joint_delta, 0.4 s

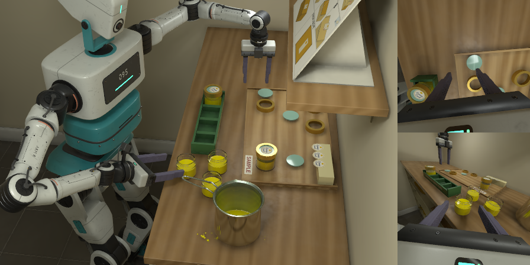R joints 68 70 -113 139 -41 -14 -84, 339 -41 69, 42 84 -34, 90 -44 1, 92. L joints 88 86 -85 90 90 -94 -60, 390 544 92, -1 -1 -100, 90 44 -1, 76. Torso joints 368. Base. Camera 1087 -1220 1290, -38 69 -61, 88 47 -1

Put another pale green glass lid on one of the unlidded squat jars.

R485498509494486502508500 L489434484364485529467500 T504 B500500500
